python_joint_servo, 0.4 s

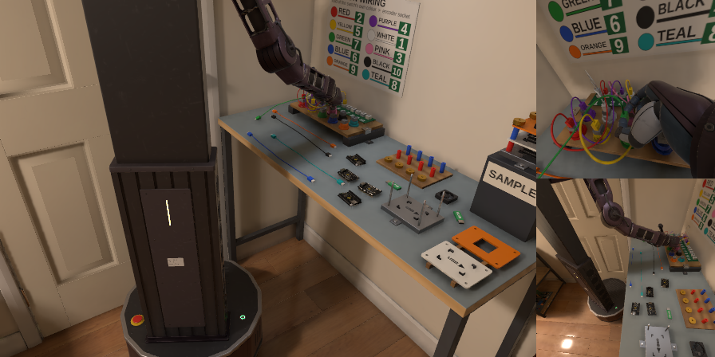R joints -13 23 31 58 108 -19 -26, 345 -494 907, 71 29 -64, 38 -92 0, 3, tips 14 28 91, 15 49 92, 6 38 53, -9 36 47, -18 35 43. Torso joints 926. Base. Camera -1058 -228 1446, 85 -4 -53, -4 -100 1
arm.servo_j([-0.230, 0.402, 0.541, 1.005, 1.890, -0.335, -0.452])
arm.gripper.move(0.003)
arm.move_thumb(0.014, 0.028, 0.091)
arm.move_index(0.015, 0.049, 0.092)
arm.move_middle(0.006, 0.038, 0.053)
arm.move_ring(-0.009, 0.036, 0.047)
arm.move_little(-0.018, 0.035, 0.043)
torso.move(0.926)
base.move(0.000, 0.000, 0.000)

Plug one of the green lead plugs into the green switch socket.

arm.servo_j([-0.179, 0.378, 0.585, 0.934, 1.905, -0.370, -0.547])
arm.gripper.move(0.000)
arm.move_thumb(0.017, 0.047, 0.079)
arm.move_index(0.019, 0.031, 0.080)
arm.move_little(-0.018, 0.034, 0.044)
